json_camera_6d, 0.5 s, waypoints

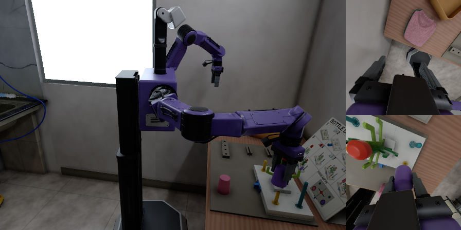R 391 209 796, -4 93 37, 34 36 -87, 47. L 294 -223 1541, -3 93 37, 3 37 -93, 94. Base. Camera 639, 3 -93 -37
{"right": {"position": [0.391, 0.209, 0.796], "rotation": [0.938, -0.097, 0.332, 0.344, 0.361, -0.867], "gripper": 0.047}, "left": {"position": [0.294, -0.223, 1.541], "rotation": [0.999, 0.018, 0.043, 0.034, 0.367, -0.930], "gripper": 0.094}, "base": [0.000, 0.000, 0.000]}

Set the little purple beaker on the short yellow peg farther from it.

{"right": {"position": [0.394, 0.228, 0.794], "rotation": [0.936, -0.100, 0.337, 0.350, 0.354, -0.867], "gripper": 0.042}, "left": {"position": [0.294, -0.223, 1.541], "rotation": [0.999, 0.018, 0.043, 0.034, 0.367, -0.930], "gripper": 0.094}, "base": [0.000, 0.000, 0.000]}
